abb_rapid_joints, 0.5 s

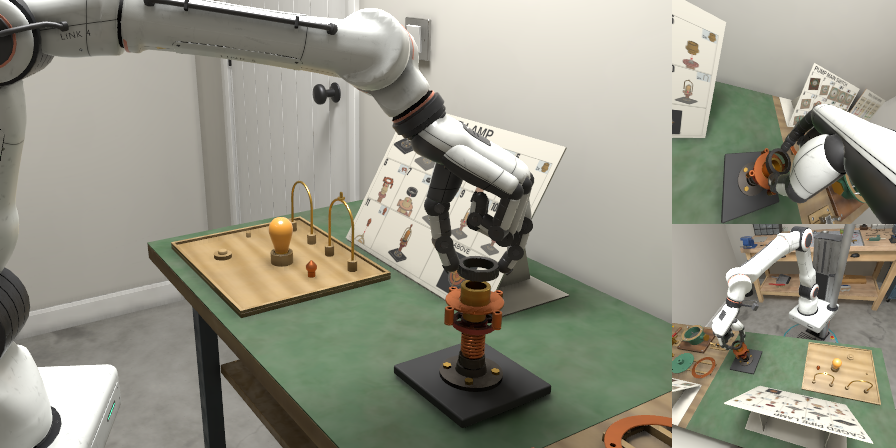R joints 0 9 90 -21 52 -1, 701 3 185, -1 0 -100, 99 -15 -1, 28, tips 22 34 177, 21 101 178, 9 64 89, -15 60 80, -31 59 73. Torso joints 364. Camera 477 -853 554, 5 94 -35, 100 -6 -1
MoveAbsJ [-0.1,9.3,90.2,-21.1,51.8,-1.3], vmax, fine, tool0;
g_MoveTo 28.1;
Set_thumb [21.6,33.5,176.7];
Set_index [21.5,101.5,178.0];
Set_middle [9.2,64.3,88.9];
Set_ring [-14.5,60.4,79.9];
Set_little [-31.0,59.3,72.5];
Set_torso [363.7];

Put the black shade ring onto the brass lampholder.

MoveAbsJ [-0.2,9.0,90.7,-21.1,51.3,-0.9], vmax, fine, tool0;
g_MoveTo 13.0;
Set_thumb [22.5,45.5,174.7];
Set_index [22.8,89.3,175.9];
Set_middle [9.2,64.3,88.8];
Set_ring [-14.9,60.8,79.5];
Set_little [-30.2,58.9,72.8];
